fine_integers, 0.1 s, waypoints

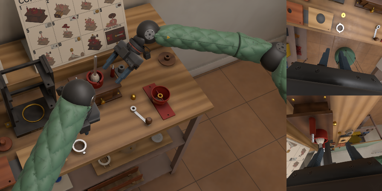R 785 293 954, -23 72 -66, -95 -31 0, 72. L 524 490 1046, 1 0 -100, 12 -99 0, 30. Camera -17 624 2065, 49 -30 -82, -36 -93 12
78517,29277,95363,-20134,14629,9075,7178,52429,49014,104587,-31341,-1960,-147,2967

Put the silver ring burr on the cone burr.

73858,30700,95244,-20091,14873,9100,7178,51007,50500,105993,-31372,-2096,-25,2967
